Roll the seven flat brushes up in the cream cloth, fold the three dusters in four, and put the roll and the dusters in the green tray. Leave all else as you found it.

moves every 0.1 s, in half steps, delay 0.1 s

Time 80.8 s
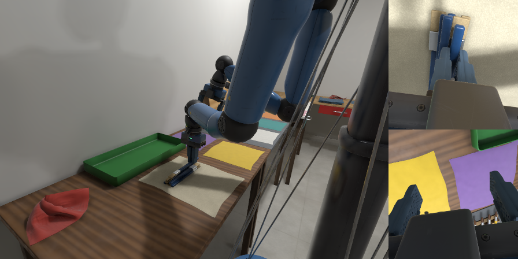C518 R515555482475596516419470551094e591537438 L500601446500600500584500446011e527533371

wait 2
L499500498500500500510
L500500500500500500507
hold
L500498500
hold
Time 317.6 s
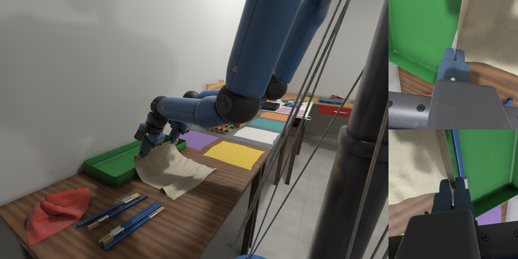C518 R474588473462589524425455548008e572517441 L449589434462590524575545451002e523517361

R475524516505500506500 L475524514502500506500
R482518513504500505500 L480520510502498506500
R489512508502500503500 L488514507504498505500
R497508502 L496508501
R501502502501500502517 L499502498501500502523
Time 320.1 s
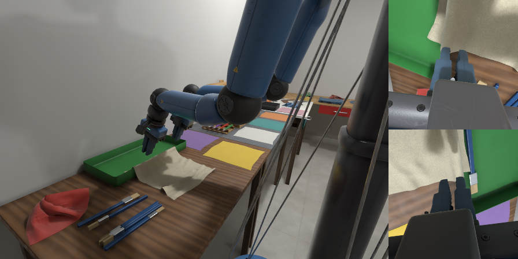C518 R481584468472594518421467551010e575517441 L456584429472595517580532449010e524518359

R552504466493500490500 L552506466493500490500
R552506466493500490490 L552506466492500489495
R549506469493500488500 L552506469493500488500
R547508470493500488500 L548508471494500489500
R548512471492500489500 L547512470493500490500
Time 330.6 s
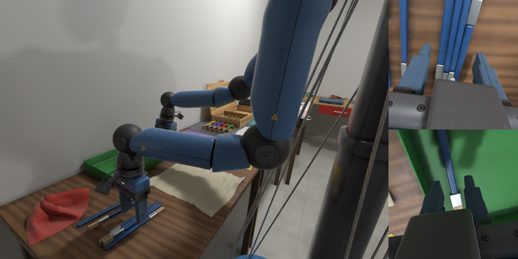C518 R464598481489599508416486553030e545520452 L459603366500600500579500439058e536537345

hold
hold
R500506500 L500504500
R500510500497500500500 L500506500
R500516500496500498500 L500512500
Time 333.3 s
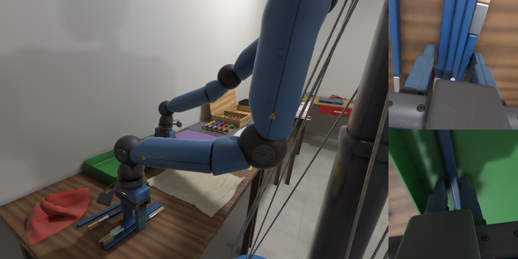C518 R465609480494600504416493554020e534510456 L459610366500600500579500439049e535537346

hold
R500500500500500500497 L500500500500500500497
hold
R500500500500500500497 L500498500500500500497
hold
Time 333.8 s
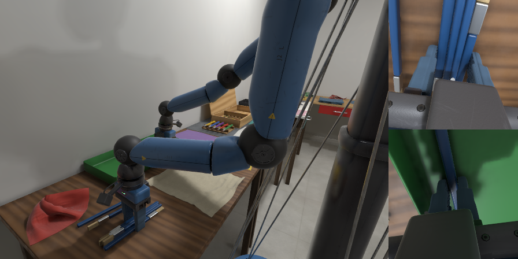C518 R464609481494600504416493554012e534510456 L459610366500600500579500439042e535537346

R500500500500500500497 L500500500500500500497
L500500500500500500497
L500498500500500500497
L500500500500500500497
L500500500500500500497
L500498500500500500497
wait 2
L502500499500500500497
hold
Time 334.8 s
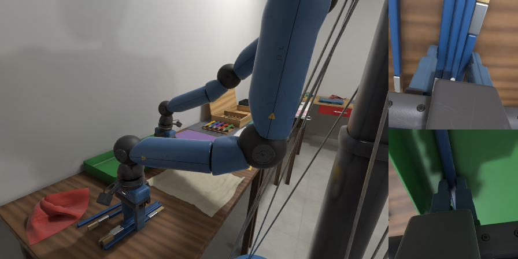C518 R464609481494600504416493554011e533510457 L459610366500600500579500439042e535537346

hold
hold
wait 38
R500492500 L501494502
R501482502 L502488503
R500468500 L502482503
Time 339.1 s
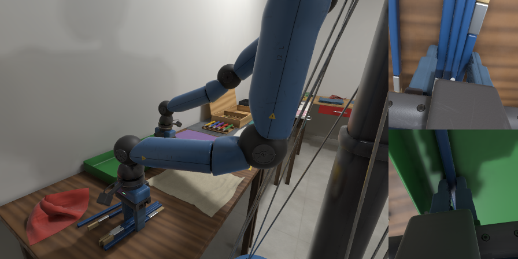C518 R464608481494600504416493554011e536512456 L459610366500600500579500439042e535537346

R502458499 L504478505
R502454499 L505478506
R502456499 L506480508
R502462499 L509484516500498500500
R503472498 L514488525
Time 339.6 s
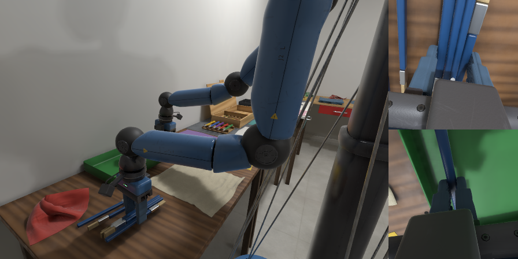C518 R465597480493600504416492554011e542518454 L461604368500600500579500439042e537537345

R506482498 L522490536500498500500
R510488500499500498500 L530490547500496500500
R517492500498500497500 L536490555
R524492499498500497500 L541492562501498502500
R529492498498500497500 L542494566503496500500
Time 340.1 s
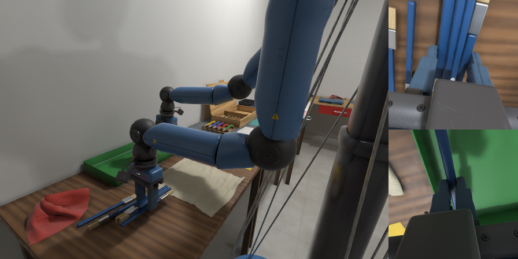C518 R468593480495600503416494554011e546520453 L468602380500600499581500441042e540536344

R533494498 L541494569502496499500
R536496498498500497500 L540496567
R540496500 L539498563500498500500
R542496499498500497500 L538498561502496499500
R543498498 L539500563
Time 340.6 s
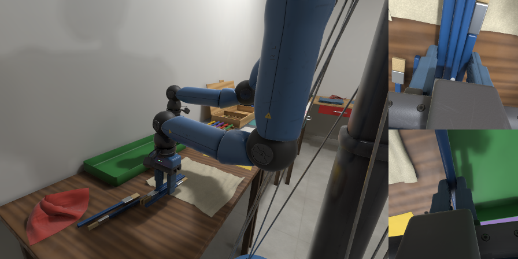C518 R478591480497600501416497554011e555526451 L480601398499600499582500443042e538537344

R540498497499500496500 L542502566500498500500
R539498499 L541504569500498500500
R542500499 L541506569502498499500
R544504499 L540508567502498499500
R550506500 L537506560
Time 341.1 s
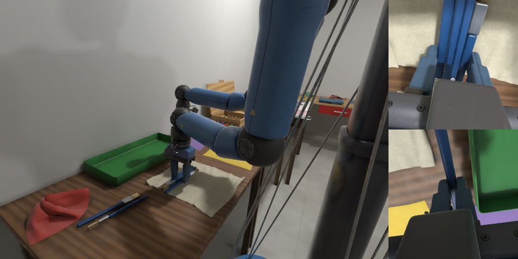C518 R488591479500600500416499554011e562530449 L490602415500600499584500445042e534536348

R554508499 L531506552500498500500
R558510497 L523508538
R558510497 L516508525
R556510498 L510510513
R552510499 L503510508
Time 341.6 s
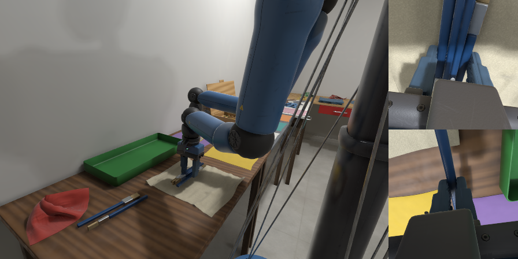C518 R504593479499600500416499554011e578535444 L498605428500600499584500446042e532536356

R546510498 L501512502
R539508499 L501514502
R528506501 L501514502
R517504500 L501512502
R507502500 L501510502
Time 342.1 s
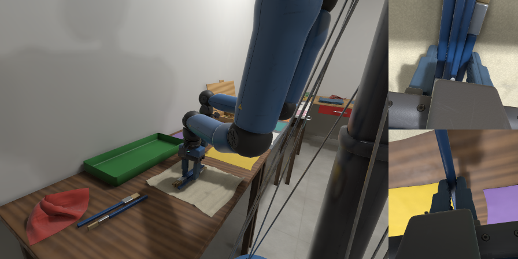C518 R515596478500600500416500554011e586536441 L499608428500600499584500446042e531536357

L500506500
L500502500
L500500500502500499510
hold
hold
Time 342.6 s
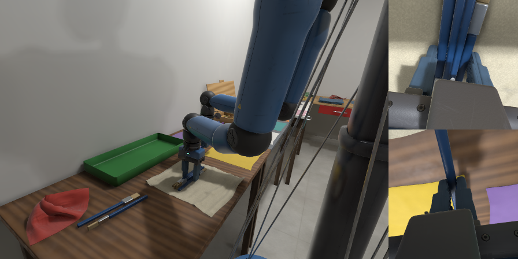C518 R515596478500600500416500554011e586536441 L499610429500600500584500446042e531536357

hold
hold
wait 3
R502498499500500500494 L502492499
R502498499500500500494 L500484497
R500500497500500500494 L499476498
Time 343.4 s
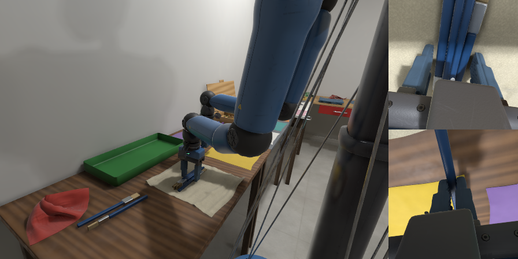C518 R515596478500600500416500554011e586536441 L499608429500600500584500446052e531536356

L499470498
R499500496 L499468498
R501498494 L496472495498500501495
R500498493 L489476488
R500500493 L478480481500502500490
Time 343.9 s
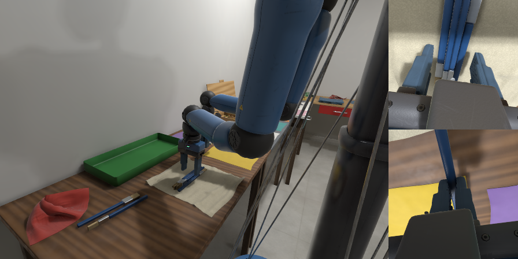C518 R515596477500600500416500554011e586536440 L498601428500600500584500446052e532536355

R500500493 L464484469500504500500
R498498491 L451484457500504500486
R497498482 L438486447500504500500
R494500475 L430488440500506500493
R488500464 L425488436498506501500
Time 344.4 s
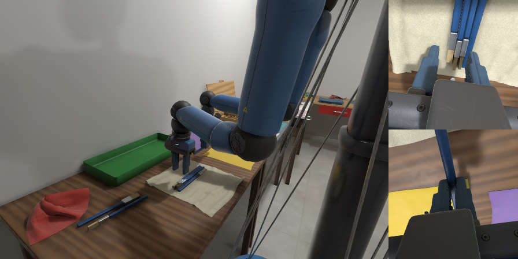C518 R515595475500600500416500554011e587536440 L487597418500600500583500444038e532536352

R484500452 L425490436498504501496
R480500443 L427492439498504501500
R476500438 L430496443498506501500
R475500436 L429500445500506500500
R475502436 L428506444500504500500
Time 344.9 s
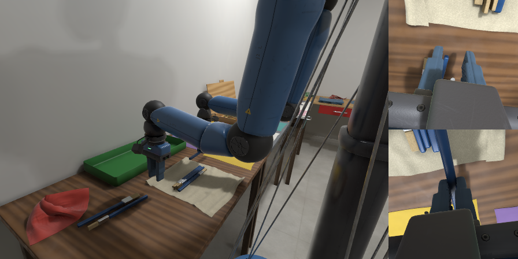C518 R510596461500600501416500554011e587536438 L467595401500600500579500439028e529536351

R477502440 L425512443498504501500
R479502446 L425516443498504501500
R479502451498502501500 L429518448500504503500
R478504454 L437520452500504503500
R480506453 L451520464498504501500
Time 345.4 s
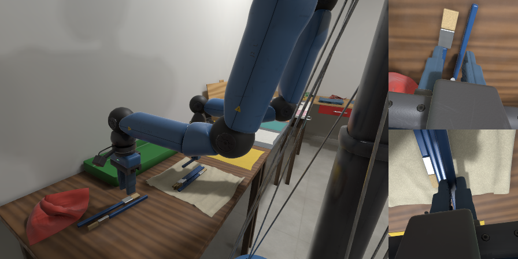C518 R503596445500600500416499554011e583536437 L447598386500600500577500436028e519535353

R481508454 L466518475500504500500
R479510458 L482518486
R483512463499502498500 L494518495
R488512474 L499518498
R491510482 L499518498
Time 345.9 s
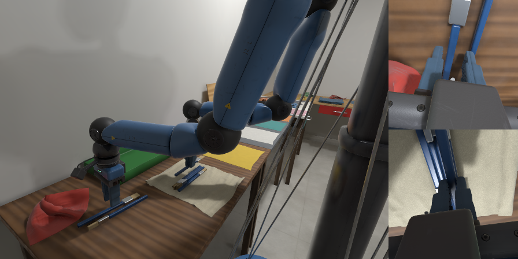C518 R498599433500600500417500555011e577535436 L438604380500600500575500434028e513533354

R494512489 L499518498
R499512496 L499518498
R499514498 L499516498
R499514498 L499512498
R499514498 L500508500
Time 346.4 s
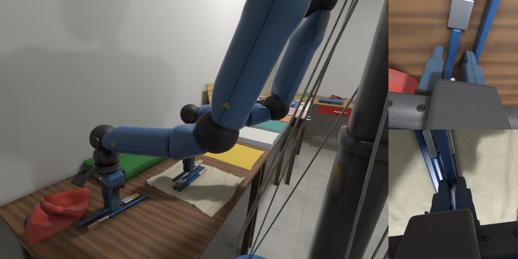C518 R496603431500600500417500555011e575534435 L438609380500600500575500434028e511533354

R500512500 L500506500
R500510500
R500506500
hold
R502500499
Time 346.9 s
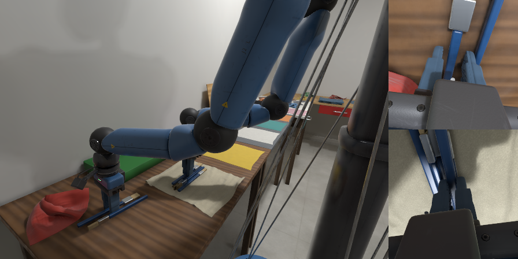C518 R496606431500600500417500555011e575534435 L438610380500600500575500434028e511533354

L502500499500500500472
hold
L500500500
hold
hold
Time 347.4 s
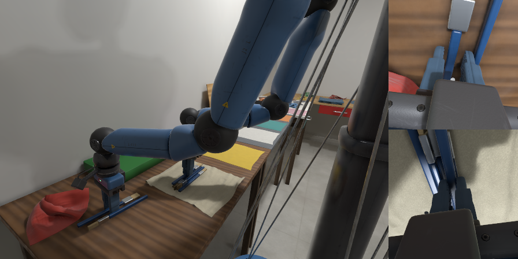C518 R496606430500600500417500555011e575534435 L438610379500600500575500434012e511533354

hold
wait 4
R500500500500500500510 L500494500
R500500500500500500508 L500486500
L501478502
L502472503
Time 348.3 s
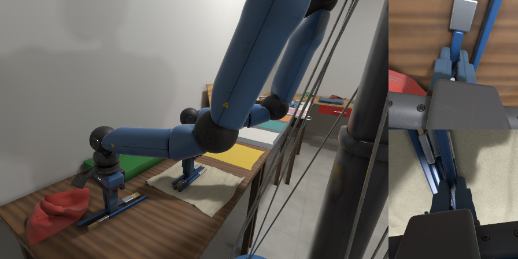C518 R496606430500600499417500555011e575534435 L438608380500600500575500434011e512533354

R501494502 L502470503
R501484502 L504472502
R501474502 L509474506
R501468502 L516478511500498500500
R501468502 L526480518500496500500
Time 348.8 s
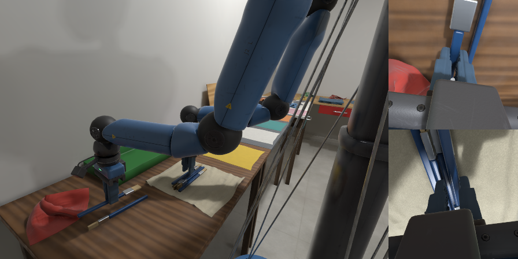C518 R496603431500600499417500555019e576534435 L439601380500600500575500434011e514533354

R502472503500500500504 L537482523500496500500
R505478516 L542484526500496500500
R510484533500500500507 L545488527499496498500
R516488555 L548492531499496498500
R521490574500500500511 L552494536500494500500
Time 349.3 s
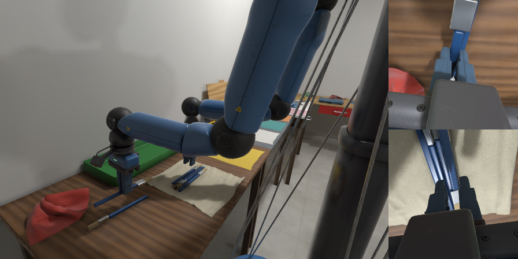C518 R498595436500600499417500555025e579535436 L450597387500600499578500437011e523535352

R524490589 L558494541502494499500
R527490600503500500503 L565494544502494499500
R528492604 L570496547500494500500
R526492602502498499504 L571498552500494500500
R525494594 L570498550502496499500
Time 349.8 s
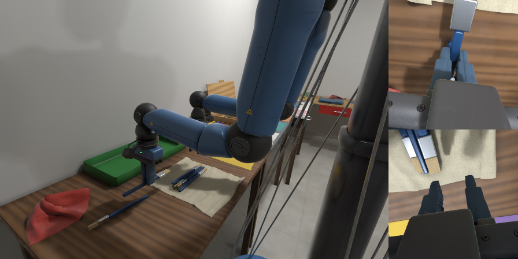C518 R504593459500600500417500555033e582536439 L465595398499600499581500442011e530536350

R521494582500500500503 L567498550502496499500
R514496559 L562498546502494499500
R509498538503498500500 L558498544
R506500518 L554502542500496500500
L550504540
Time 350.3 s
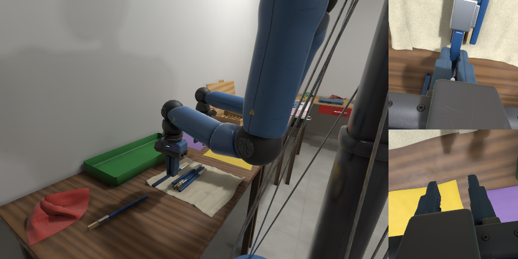C518 R509592478500600500416500554040e581535443 L484595411499600500584500445011e534536349

L550508540502498499500
L547512540502498499500
L543514538500496500500
L538514534
L528514524500498497500
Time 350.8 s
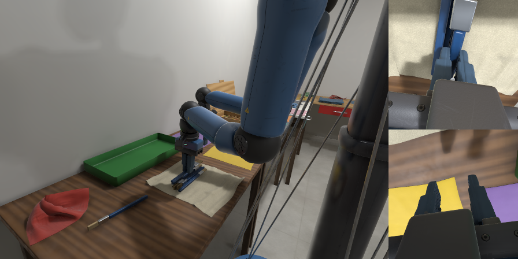C518 R510592479500600500416499554040e581535443 L498598423499600499586501448011e533536352

R500498500 L519514516
L509514508
L504514505
L502514503
R500500500 L501514502
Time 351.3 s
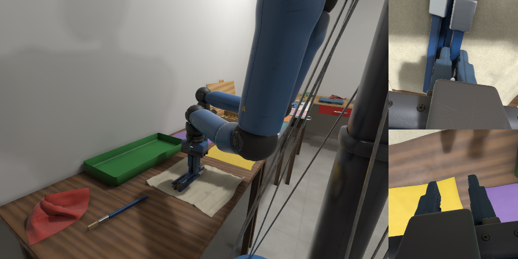C518 R510592479500600500416499554040e581535443 L502602426500600499586499449011e533536353

L500514500
L500512500
L501508502
L501506502
L500502500
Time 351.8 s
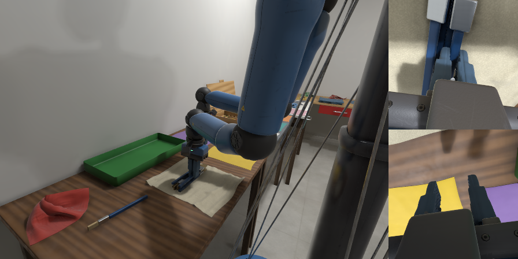C518 R510592479500600500416499554040e581535443 L502606427500600500586500449011e533536354

L500500500500500500510
L502500499500500500507
hold
hold
hold
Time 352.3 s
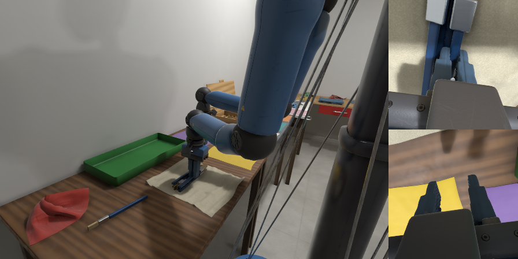C518 R510592479500600500416499554040e581535443 L502606427500600500586500449018e533536354

hold
hold
hold
hold
hold
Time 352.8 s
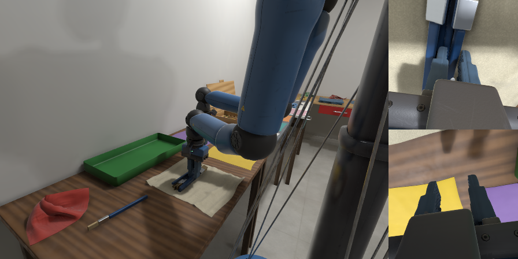C518 R510592479500600500416499554040e581535443 L502606427500600500586500449018e533536354

L498498501
hold
L497500500
L497498500
L498490501
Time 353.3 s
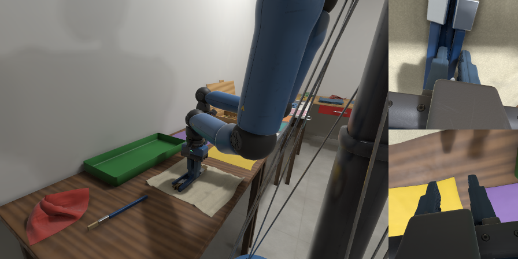C518 R510592479500600500416499554040e581535443 L502606427500600500586500449018e533536354

L500482500
L500474497
L500470497
L499470498
L496474495500500500503
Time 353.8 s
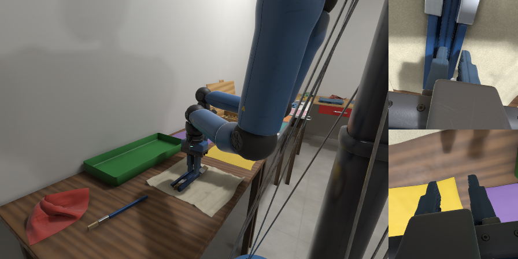C518 R510592479500600500416499554040e581535443 L501600427500600500586500449018e533536353

L489482488
L480490480500502500504
L464492469500504500500
L451492454500504500505
L440494443500504500500
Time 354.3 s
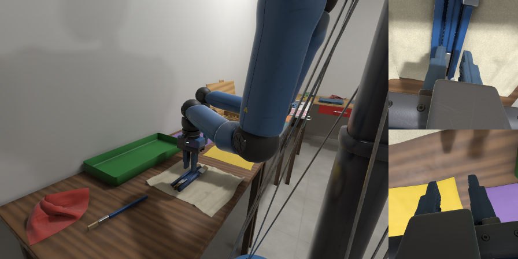C518 R510592479500600500416499554040e581535443 L495596421500600500585500447024e534536350

L433496437498506501500
L429494435500506503500
L427496435500506503504
L431498437
L433498440500504500500
